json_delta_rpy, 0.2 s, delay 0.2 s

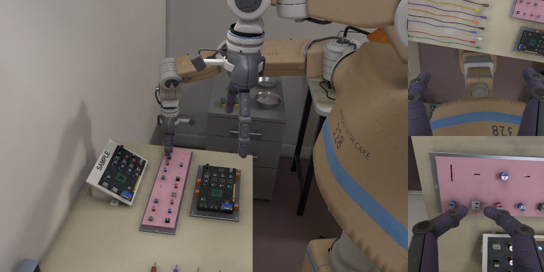R 446 -521 50, -1 1 -100, 21 98 1, 21, tips 0 -19 146, 0 18 147. L 347 9 470, 0 0 -100, 0 -100 0, 126, tips 0 75 146, 0 -74 147. Base. Camera 493 627 848, -12 -83 -54, -99 11 6

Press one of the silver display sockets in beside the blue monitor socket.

{"right": {"grip": 0.18}}
